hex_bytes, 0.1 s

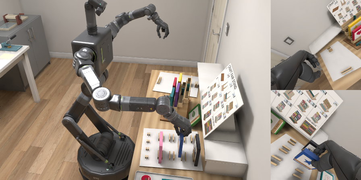R 234 946 955, 2 100 0, 99 -2 -11, 11, tips 15 33 124, 24 59 125, 6 59 125, -10 43 56, -22 41 51. L 199 768 1830, 0 100 0, -96 0 27, 16, tips 15 -31 124, 24 -62 126, 6 -63 125, -10 -40 66, -21 -39 60. Base. Camera 1128, -1 57 82, 100 1 0

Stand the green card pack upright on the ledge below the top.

7A07E7872800800800FFF800800800800800800800800800800800800800800800800800800800800800D63800800800800800800800800800800800800800800800800800800
